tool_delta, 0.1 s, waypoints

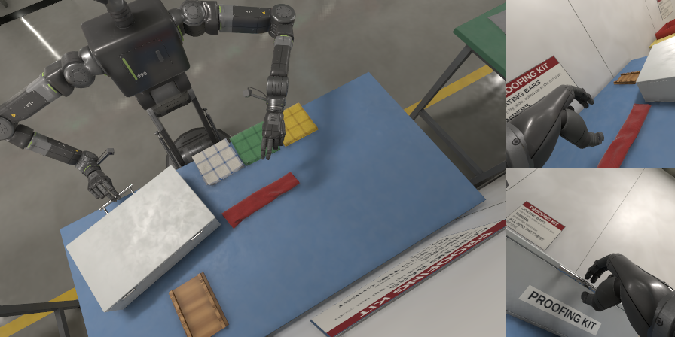R -603 1045 322, 58 47 -66, 31 -88 -35, 24, tips 15 27 124, 24 66 125, 6 67 125, -10 40 66, -22 39 59. L -12 921 449, -13 88 -46, 4 47 88, 60, tips 15 -9 124, 24 -84 125, 6 -84 125, -10 -40 66, -22 -39 59. Base. Camera 2019, -6 92 38, 100 6 0

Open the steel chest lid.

R499499500500500500495t500504500i500497500m500497500r500500500l500500499 L500500500500500499499t500500500i500500500m500500500r500500500l501500500 B500500500
